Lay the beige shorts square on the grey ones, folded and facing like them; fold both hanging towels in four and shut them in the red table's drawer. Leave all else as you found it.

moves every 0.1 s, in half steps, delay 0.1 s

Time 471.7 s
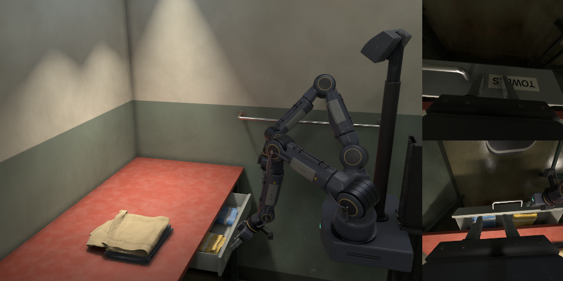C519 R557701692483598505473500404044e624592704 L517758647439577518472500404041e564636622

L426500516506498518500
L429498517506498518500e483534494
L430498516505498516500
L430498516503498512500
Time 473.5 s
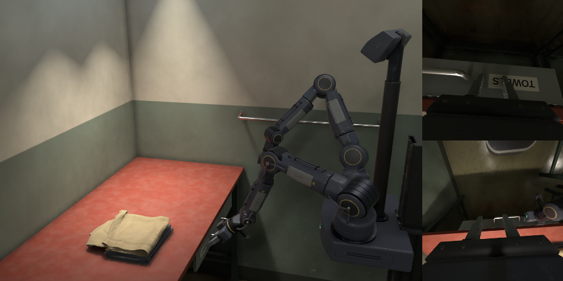C519 R557701692483598505473500404044e624592704 L493758654429568521472500404041e560647622

L473498502
L473498502
hold
L481498500
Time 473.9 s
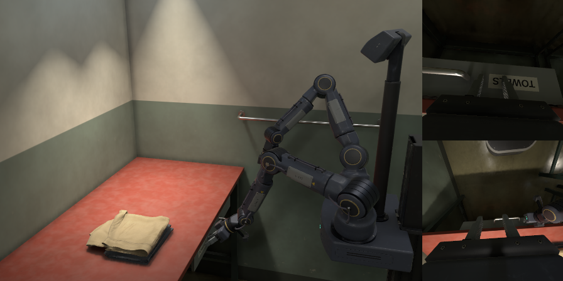C519 R557701692483598505473500404044e624592704 L491758654429568521472500404041e560648622

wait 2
L500494493501498502503
L521488485500498500509
L550480475498500497500
L572472469498500492511
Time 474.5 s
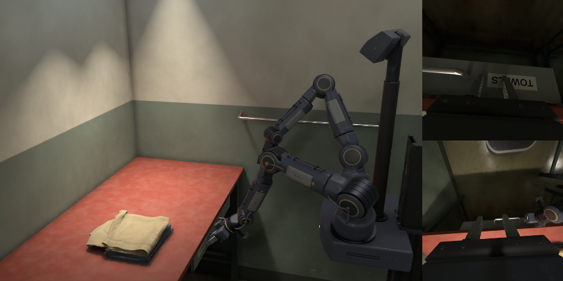C519 R557702692483599505473500404044e624592704 L494757653430568520472500404042e560643621

L573464463496500486500
L567460460494500482500
L563454460495500480500
L560450460495498480504
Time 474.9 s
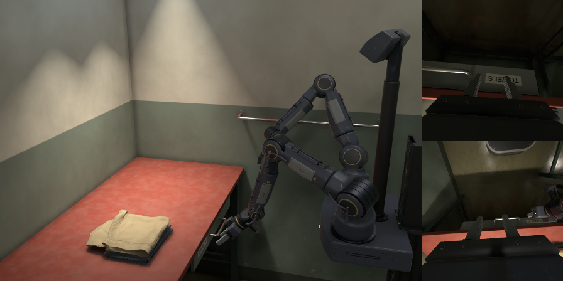C519 R557702692483598505473500404044e624592704 L508749645437575518472500404052e563628617

L557440459493500481500
L553436457493500481500
L551430456495500480500
L545424454495500480503
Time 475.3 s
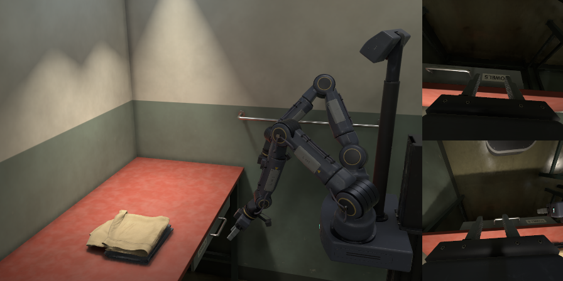C519 R557702692483598505473500404044e624592704 L520736637448584515472500404056e573610613

L538416454495500480500
L533414457493498481500
L522424463495498484500
L516440472496500489500
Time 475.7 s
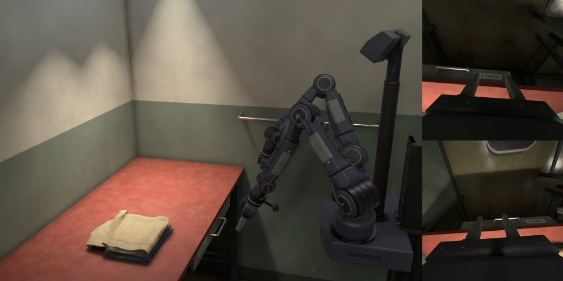C519 R557702692483598505473500404044e624592704 L527719628460591511473500404059e592597613

L506468483
L503488493499500498500
L501498497
hold
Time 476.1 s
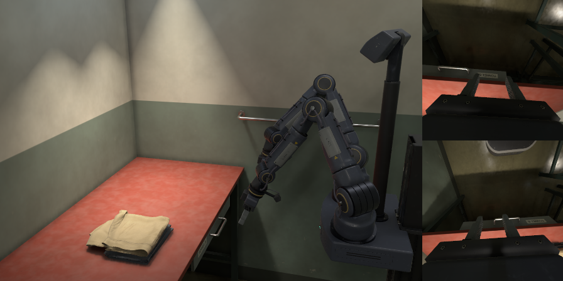C519 R557702692483598505473500404044e624592704 L529713625464593510472500404059e596596613

hold
hold
hold
hold
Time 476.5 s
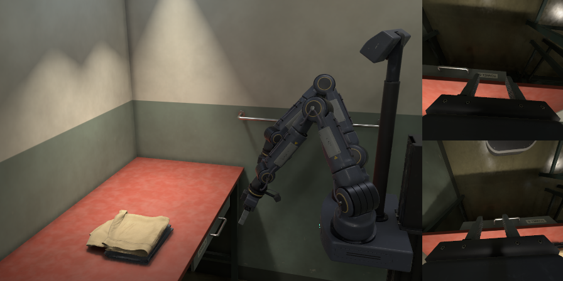C519 R557702692483598505473500404044e624592704 L529713625464593510472500404059e596596613

hold
hold
hold
hold
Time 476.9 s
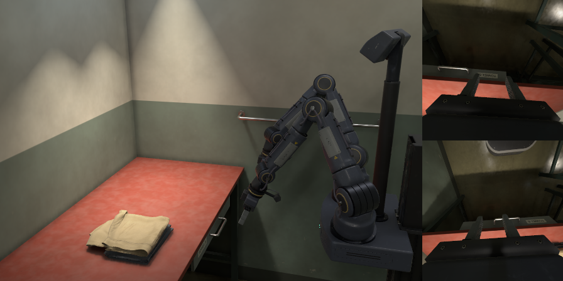C519 R557702692483598505473500404044e624592704 L529713625464593510472500404059e596596613

done
